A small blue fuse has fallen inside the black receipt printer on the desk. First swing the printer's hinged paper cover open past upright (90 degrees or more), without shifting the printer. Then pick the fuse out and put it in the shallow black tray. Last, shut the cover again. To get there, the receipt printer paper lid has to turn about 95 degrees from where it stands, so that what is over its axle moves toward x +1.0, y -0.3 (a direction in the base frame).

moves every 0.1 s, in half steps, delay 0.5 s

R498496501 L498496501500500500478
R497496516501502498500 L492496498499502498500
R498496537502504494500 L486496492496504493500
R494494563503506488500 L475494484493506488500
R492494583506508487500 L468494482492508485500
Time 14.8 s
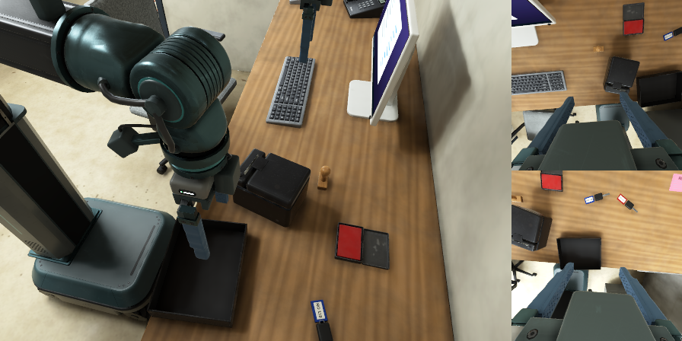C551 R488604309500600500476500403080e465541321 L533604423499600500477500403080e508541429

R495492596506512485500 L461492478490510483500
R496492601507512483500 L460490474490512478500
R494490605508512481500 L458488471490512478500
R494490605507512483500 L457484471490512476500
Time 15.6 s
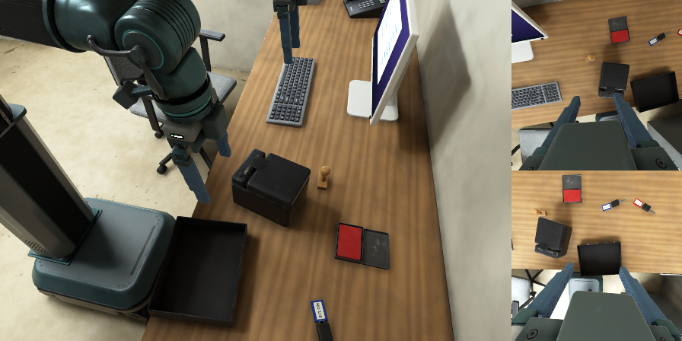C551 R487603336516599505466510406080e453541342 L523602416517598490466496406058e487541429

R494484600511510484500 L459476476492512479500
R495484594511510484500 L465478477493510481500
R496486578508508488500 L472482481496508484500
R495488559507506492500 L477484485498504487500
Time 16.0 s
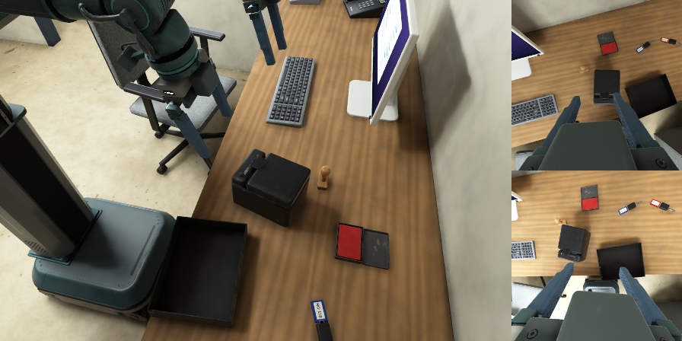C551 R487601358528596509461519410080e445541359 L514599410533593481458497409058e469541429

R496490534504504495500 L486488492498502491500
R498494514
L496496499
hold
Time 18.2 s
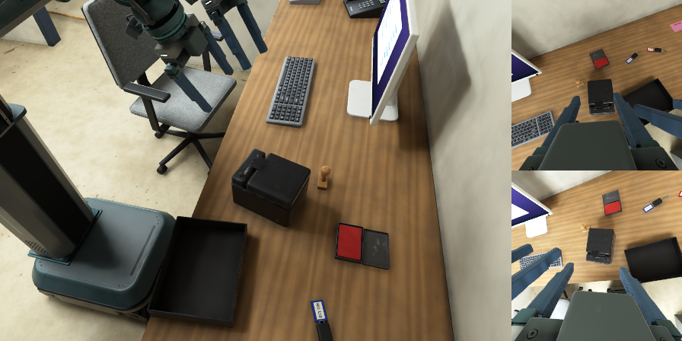C551 R486603382540590513456532416080e436547376 L505600404546585474450500413058e452547429

R498552501e502546501 L496552501e502546501
R498552501e502546499 L498550499e502546501
R498552501e501546498 L498550499e502546501
R498550499e501546498 L498550501e499546502
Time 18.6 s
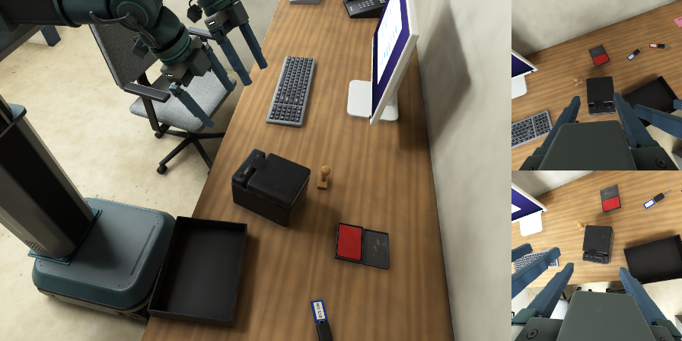C551 R486614382539591513456531416080e437557376 L505610404545586474450500413058e453557429

R498550499e501546498 L496550501e501546502
R498552501e500546500 L498550501e502546501
R498552501e502544501 L498550499e502544501
R496552501e500546500 L498550499e502546501
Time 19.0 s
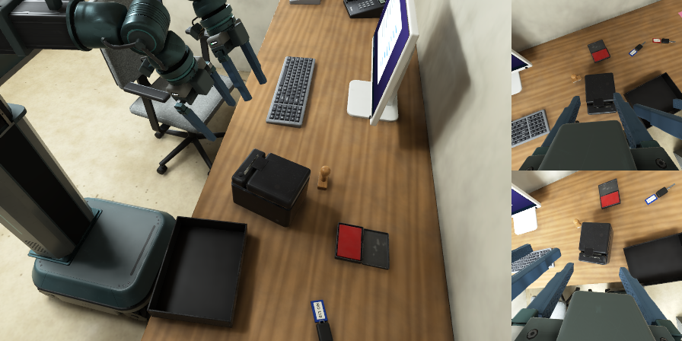C551 R486623382539591513456531416080e437567377 L505620404545586474450500413058e453567429

R496552499e501546498 L498552499e502546501
R498552499e502546499 L498552501e502546501
R498552499e502546499 L498552501e502546501
R498552501e502546501 L498550501e502546501
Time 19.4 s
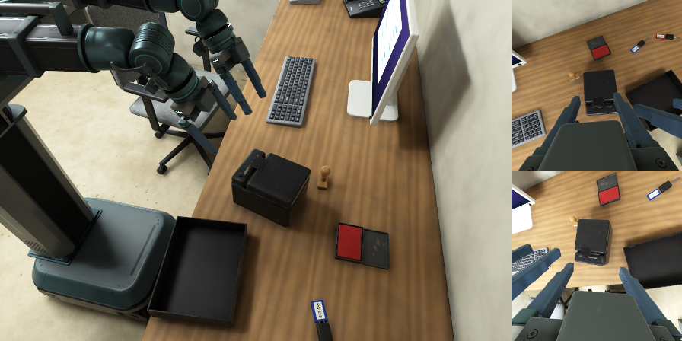C551 R486633382539591513456531416080e437577377 L505630404545585474450500413058e452577429

R498552501e502546501 L498550499e502546501
R498552501e502546501 L498550499e502546501
R498552499e502544499 L498552499e502544501
R498550499e501544498 L496550501e499544502
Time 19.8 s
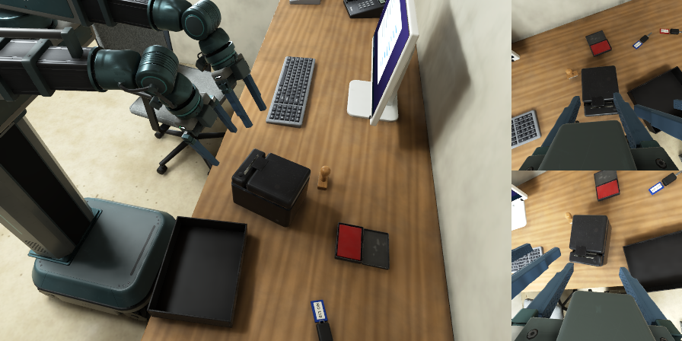C551 R486643382539591513456531416080e436587376 L505640404545586474450500413058e453587429

R498550501e500544500 L498550501e499544502
R498554501e502546501 L498552501e502546501
R498552501e502546501 L498550499e502546501
R498550499e501546498 L498550499e500546500
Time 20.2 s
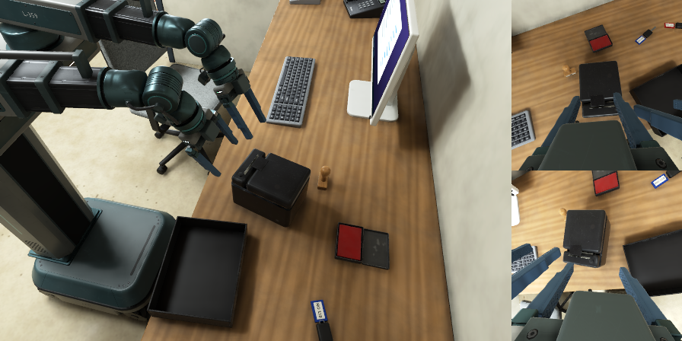C551 R486653382539591513456531416080e436597376 L505650404545586474450500413058e453597429

R498552499e502544499 L498550499e502544501
R498552499e502546499 L498550501e502546501
R498548501e498546499 L498546501e499546502
R498540501e494546498 L498540501e494546505
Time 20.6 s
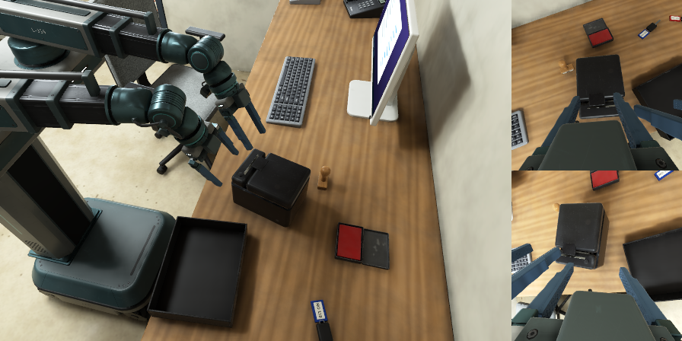C551 R486662382539591513456531416080e436605377 L505659404545586474450500413058e453605429

R498532501e494538498 L498530501e494538505
R498520499e499524498 L498518499e499524502
R498508499e501512498 L498508499e500512500
hold
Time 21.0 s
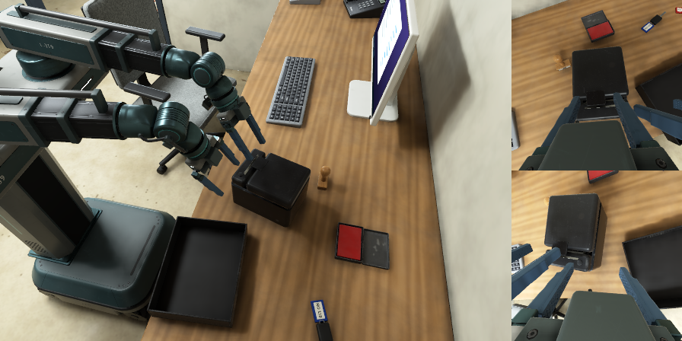C551 R486673382539591513456531416080e436617376 L505670404545585474450500413058e452617429

hold
R496504499498498508500 L499504504502500507500
R497512497496498515500 L502514509506500514500
R499514498492500519500 L502516507508500515500
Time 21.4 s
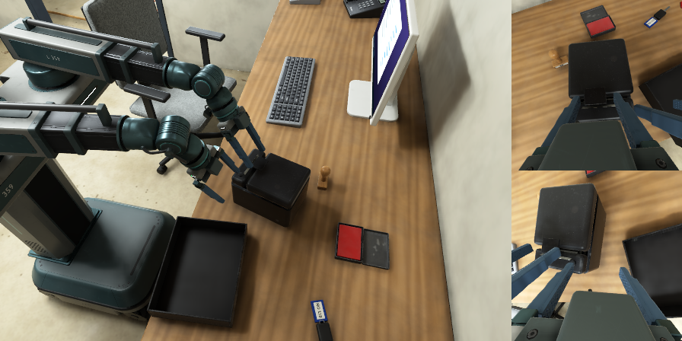C551 R486680382541590513456532416080e436623376 L505676404546584474450500413058e452623429

R496512499493500517500 L499514502509500513500
R496506501496500513500 L496508501505500510500
R496502501498500508500 L498504501504500507500
R498500501498500506500 L498502501503500505500
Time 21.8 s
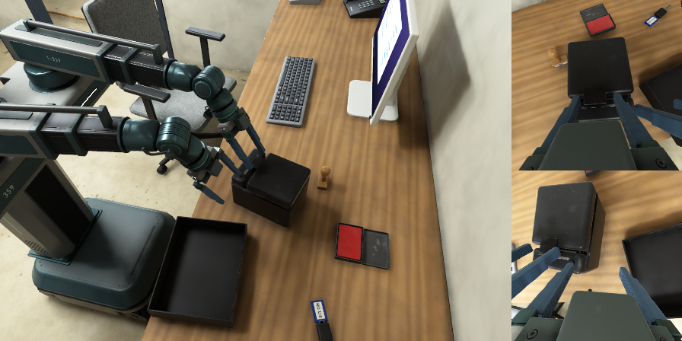C551 R486681382537592513456530415080e438623376 L505677405544586475450500413058e454623429

R498500499498500506500 L498500499
L498498499501500502500
hold
L500498500500500500472
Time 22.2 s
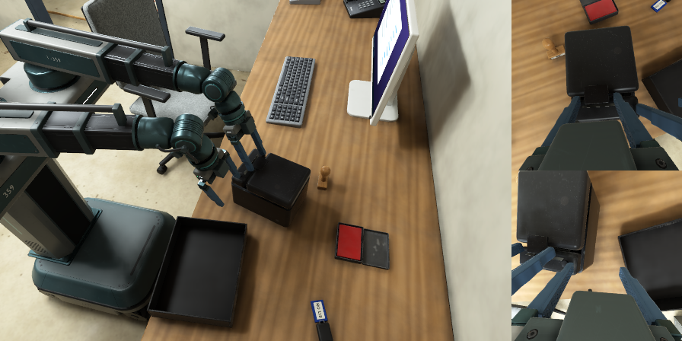C551 R486683381527596509453522415080e444623378 L505680405536591479450500413058e459623427

hold
hold
hold
hold
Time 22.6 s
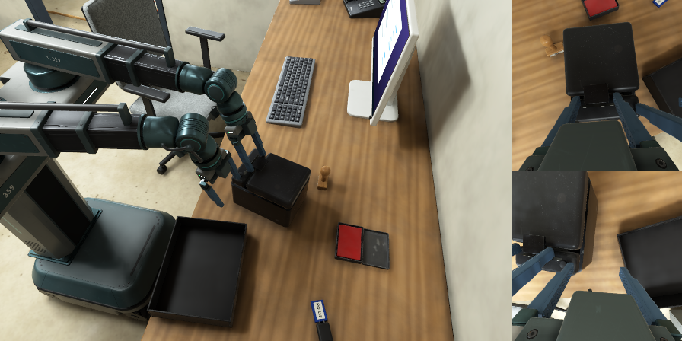C551 R486684381524597509452520414080e445623378 L505681405534592480450500413058e460623426

hold
hold
hold
hold
hold
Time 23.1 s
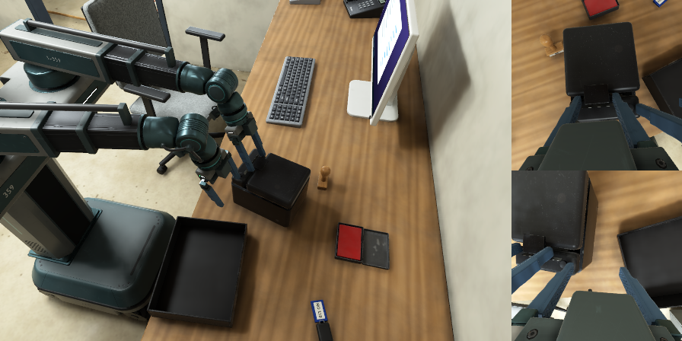C551 R486684381524597509452520414080e445623378 L505681405534592480450499413044e460623426

R498498501498500501500
R498500501497500503500 L498496499499500498500
L498494499
R498502501496500505500 L498492499497500495500
L500490500496500493500
L500490500496500493500
L500490500496500493500
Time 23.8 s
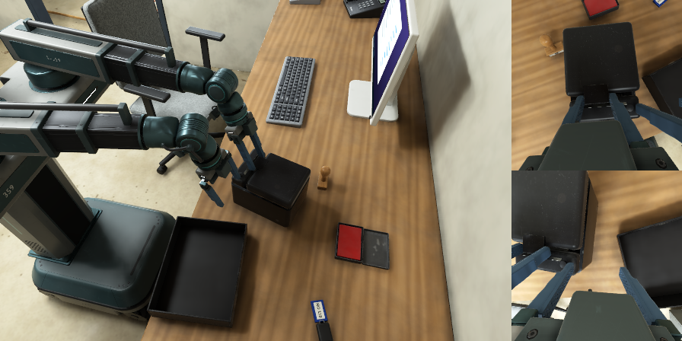C551 R486684381524597509452519414080e446623378 L505681405534592480450499413044e460623426

L500488500495500490500
L501484498493500488500
L503478497490500483500
L510466495486500475500
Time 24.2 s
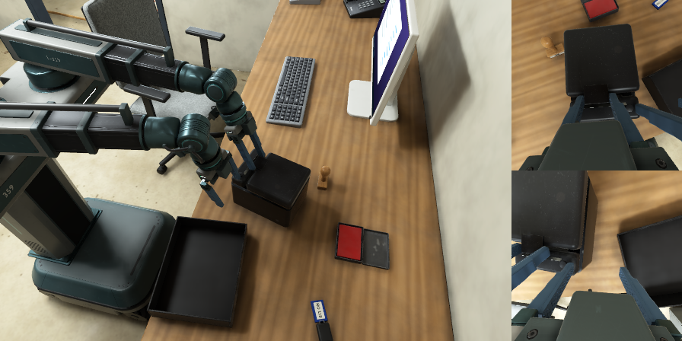C551 R486684381523597509452519414080e446623378 L505680405536591479450500413044e459623427

L515454492482500470500
L523444486481500465500
L530438482481500465500
L543436475479500465500
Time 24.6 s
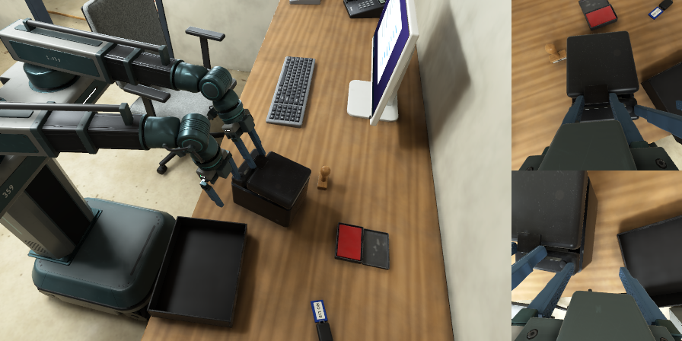C551 R485684381523597509452519415080e446623378 L506677405544586475450500413044e455623429

L553434470480500467500
L565440463484500470500
L574446459486500475500
L580460455489500482500
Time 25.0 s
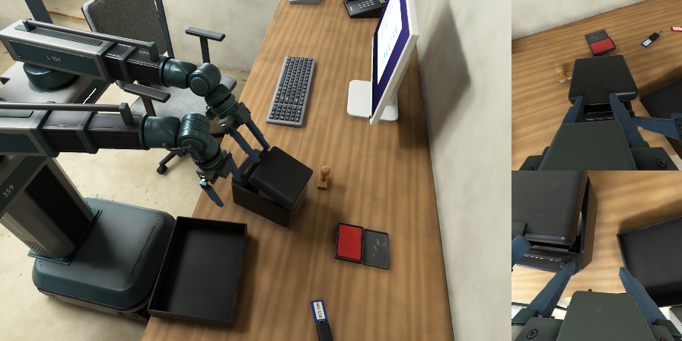C551 R485684381523597509452519415080e446623378 L511667402562570464450500413044e448623432

L582472453493500488500
L585486452
L582496455
L569506462501500502500
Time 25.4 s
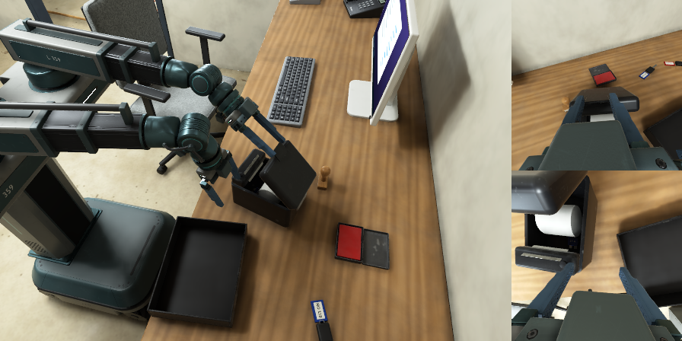C551 R485684381523597509452519415080e446623378 L523655395574551457450500413044e453623430

L552510471503500505500
L529508486
hold
hold
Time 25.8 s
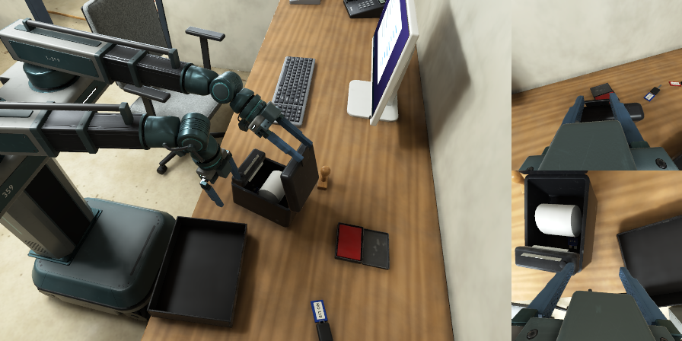C551 R485684381523597509452519415080e446623378 L539652386577546455450500413044e467623422

L499498502
L499498502500500500514
hold
hold
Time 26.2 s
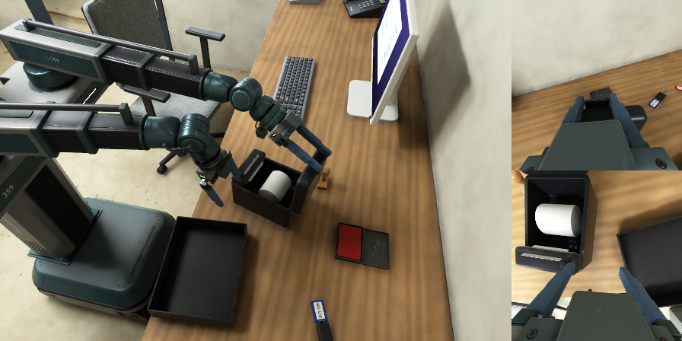C551 R485684381523597509452519415080e446623378 L546653382576548456450500413044e475623418

hold
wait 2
R498500499 L497498503
R498496501497500495500 L487494515499500498500
R502490501501500488464 L479488536497500495500
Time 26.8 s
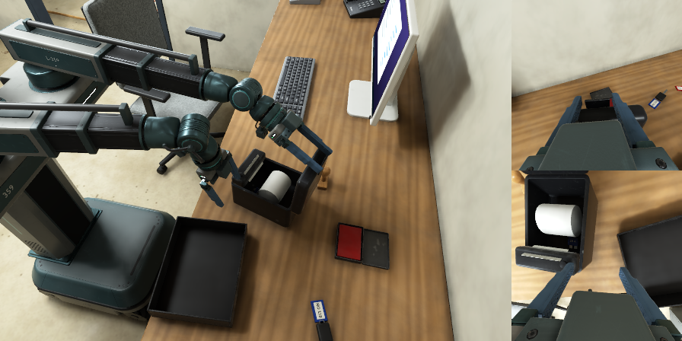C551 R485684381523597509452519415080e446623378 L546653382576548456450500413058e475623418

R516482494504500478500 L494486565
R531478488503500476500 L519490591
R545490495487502486500 L540496599
R553502505473504500500 L546496593
R556504514465506506500 L539496574
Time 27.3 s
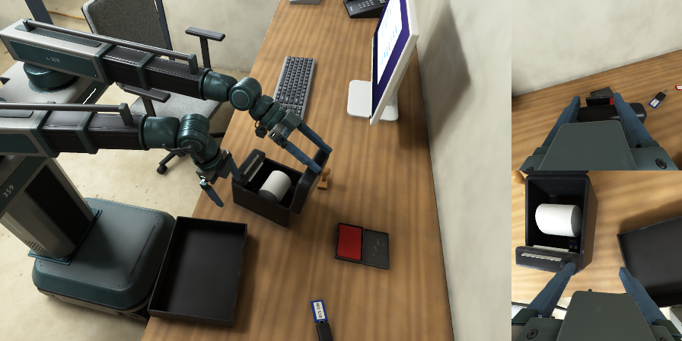C551 R486684381526596509452521415080e444623378 L545653384576547456450500413058e472623421

R558500517466506509500 L528496554
R569500520478506512500 L513494527
R583504524489504518500 L504496509
R579510523502500523500 L500496500
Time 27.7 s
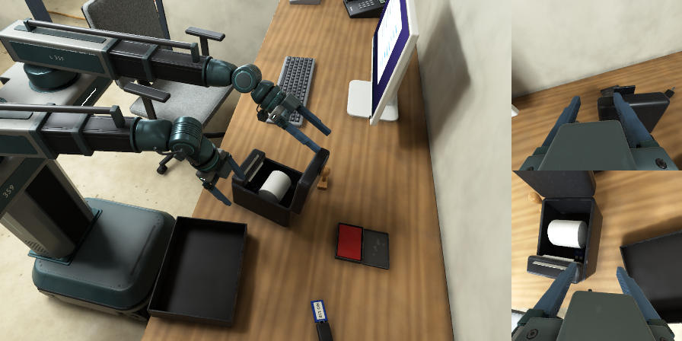C551 R493682380537593505454523414056e447623381 L550652402577545455450500414058e478623437

R561512518511500526500
R540508512515500521500
R524502509513500514500
R511498505508500509500
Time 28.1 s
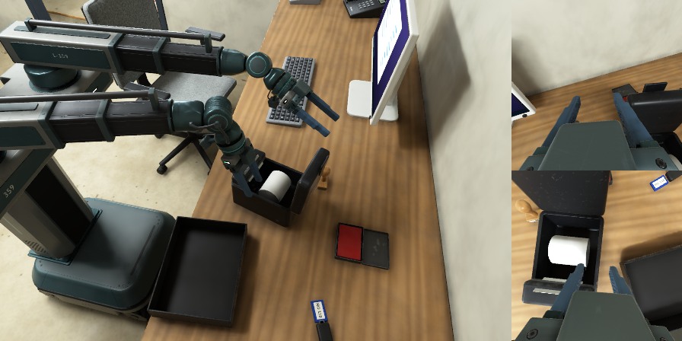C551 R505683383530594486450503413044e461623391 L555652411577545455450500414058e482623443

hold
R498496499
hold
hold
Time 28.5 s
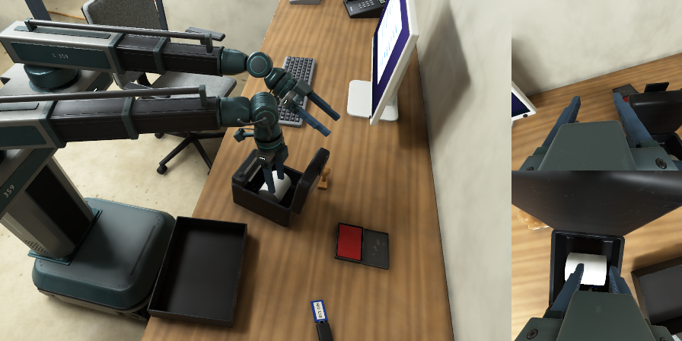C551 R520686387513599492450499413044e487623392 L556652411577545455450500413058e482623443

hold
hold
hold
hold
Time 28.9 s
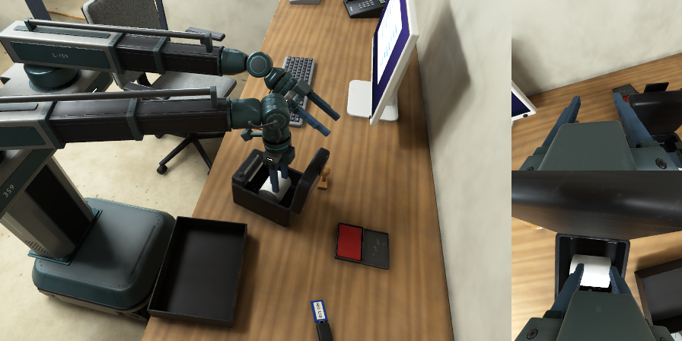C551 R521686388510599494450500413044e489623391 L555652411577545455450500413058e482623443

R479498508501500502500
R460500517505500506500
R443500523505500510500
R436500525507500512500
R443498523505500510500 L498496499
R458498517504500507500
R476498510503500505500
hold
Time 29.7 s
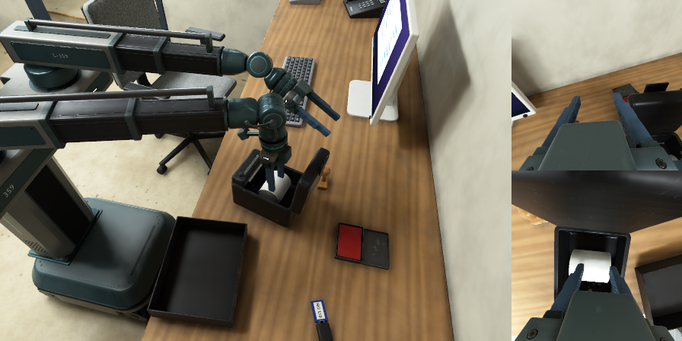C551 R515686390507600496450500413044e485623392 L555652411577545455450500413058e482623443

hold
hold
R498502499 L498500499
R498514499e501518498 L498512499e500518500
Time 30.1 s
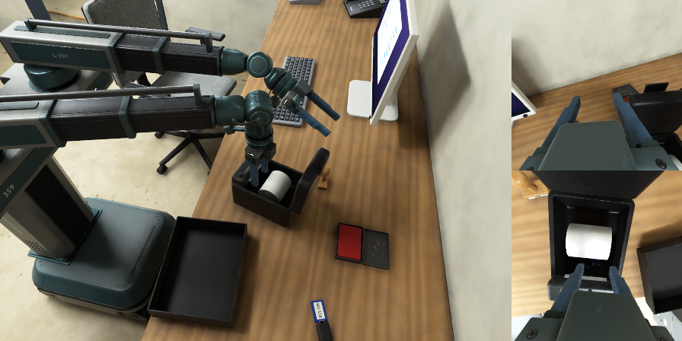C551 R505686394501600500450500413044e479623394 L555652411577545455450500413058e482623443

R498532499e501532498 L498528499e501532498
R500546500e502544499 L498544499e502544499
R500554500e502548501 L498554499e505548497
R498556499e500546500 L498552499e505546497
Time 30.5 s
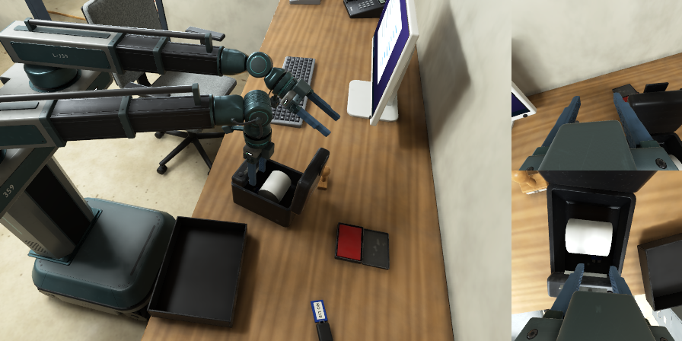C551 R505686395500600500450500413044e480623394 L555652411577545455450500413058e482623443

R498554499e500546500 L498548499499500498500e502546499
R498550499e500546500 L498542499e500546500
R498538499e500542500 L498532501e498542501
R498518499
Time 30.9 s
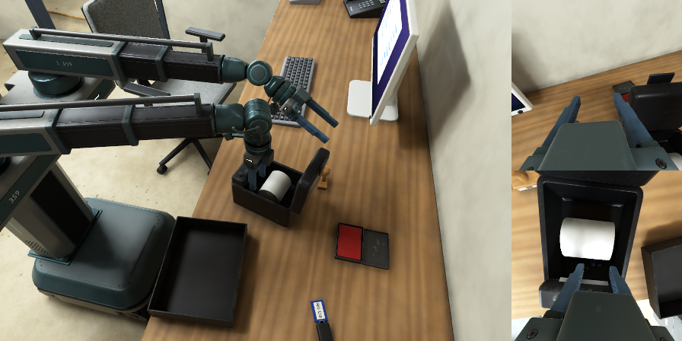C551 R505693395500600500450500413044e480629394 L556659411577546455450500413058e482629443

hold
hold
hold
hold
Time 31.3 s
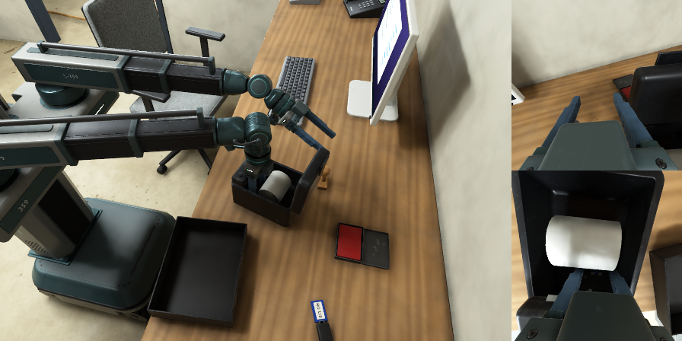C551 R505704394500600500450500413044e480641394 L556670411577546455450500413058e482641443

R498498501500500500496
hold
hold
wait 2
R498496499500500500496
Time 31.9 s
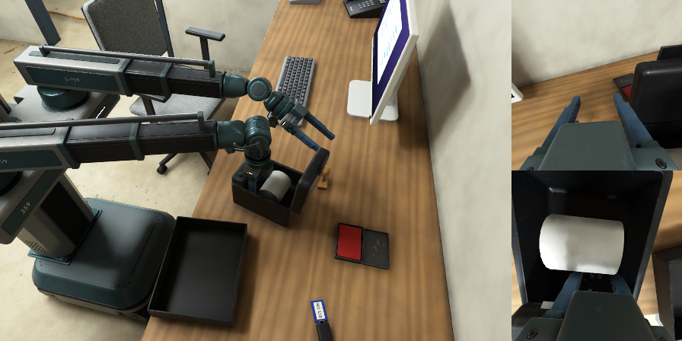C551 R505705395500600500450500413044e480642394 L555671411577545455450500413058e482642443

hold
R500496500500500500496
hold
R498496499501500498496
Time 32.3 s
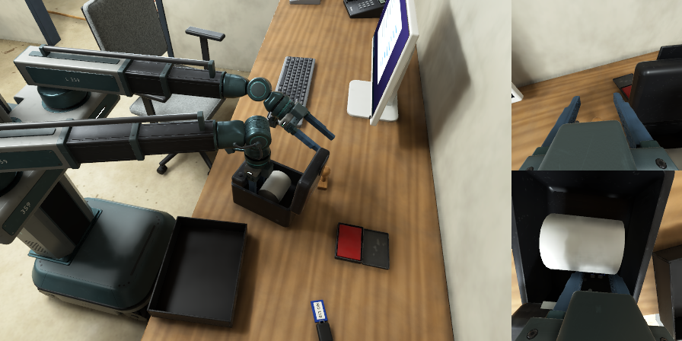C551 R505705395500600500450500413040e480642394 L555671411577545455450500413058e482642443

hold
R498496499500500500496
hold
hold
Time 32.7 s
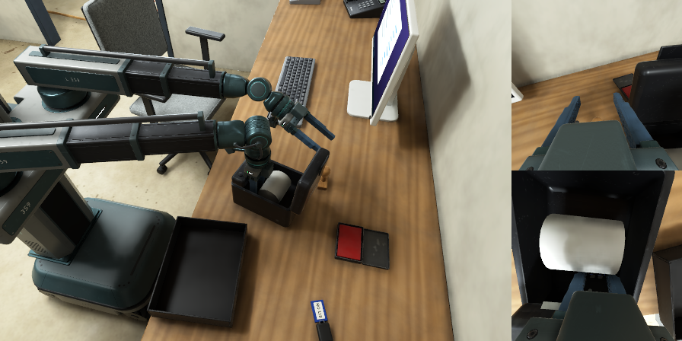C551 R505705395500600500450500413032e480642394 L555671411577545455450500413058e482642443

hold
R496496501
hold
hold
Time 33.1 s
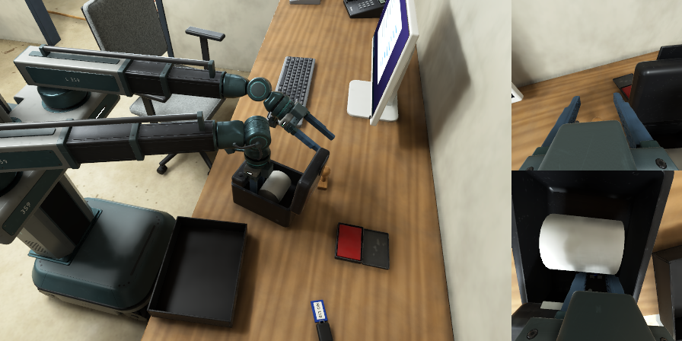C551 R505705395500600500450500413029e479642394 L555671411577545455450500413058e482642443

hold
hold
hold
R498492499 L498492499
R498478499e502482501 L498478499e501482498
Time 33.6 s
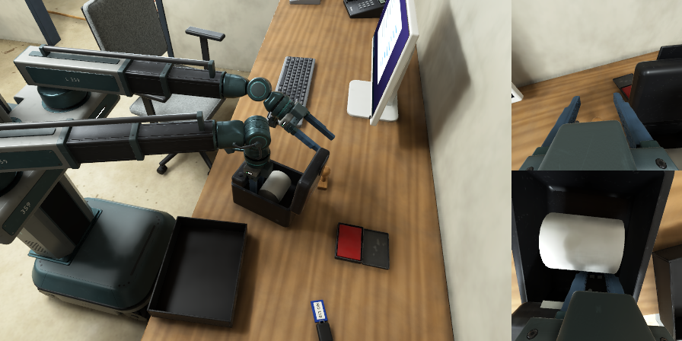C551 R505705395500600500450500413028e479642394 L555671411577545455450500413058e482642443

R498462499e502466501 L498460499e501466498
R498448499e502456501 L498448499e500456500
R498444499e502454501 L498444499e500454500
R500446500e502454501 L498446499e500454500
R500456500e502460501 L498458499e502460499
R498474499e500476500 L498476499e502476499
hold
